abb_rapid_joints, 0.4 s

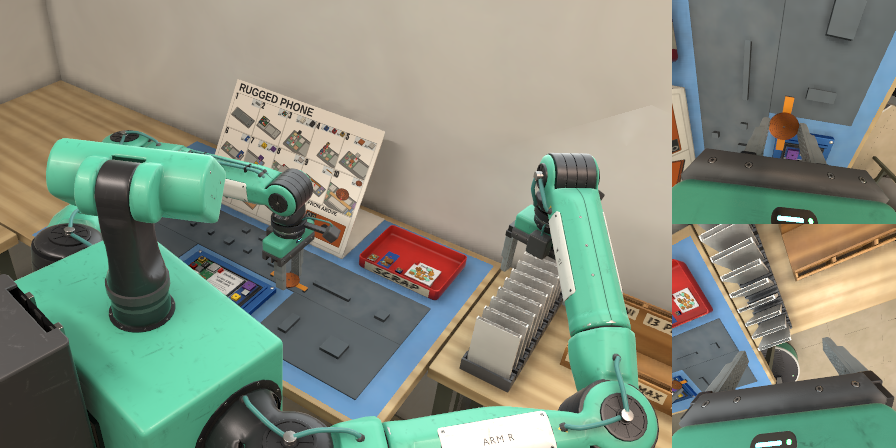R joints 90 37 -64 85 -93 115 -133, 648 -247 237, 0 0 -100, 0 -100 0, 110. L joints 80 48 -80 122 85 -96 -7, 480 189 65, 1 0 -100, -98 -18 -1, 41. Torso joints 528. Base. Camera -246 -593 996, 59 54 -60, 70 -72 5
T_ROB_R: MoveAbsJ [89.7,37.2,-64.5,84.8,-92.8,115.2,-133.1], vmax, fine, tool0;
T_ROB_R: g_MoveTo 110.0;
T_ROB_L: MoveAbsJ [80.2,48.3,-80.0,122.1,85.3,-95.5,-6.7], vmax, fine, tool0;
T_ROB_L: g_MoveTo 41.3;
Set_torso [528.4];
Set_base [0.0,0.0,0.0];

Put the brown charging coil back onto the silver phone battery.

T_ROB_R: MoveAbsJ [89.9,37.1,-64.4,84.6,-92.8,115.3,-133.2], vmax, fine, tool0;
T_ROB_L: MoveAbsJ [80.2,63.5,-80.3,131.0,87.1,-93.6,-12.6], vmax, fine, tool0;
T_ROB_L: g_MoveTo 35.5;
Set_torso [526.3];
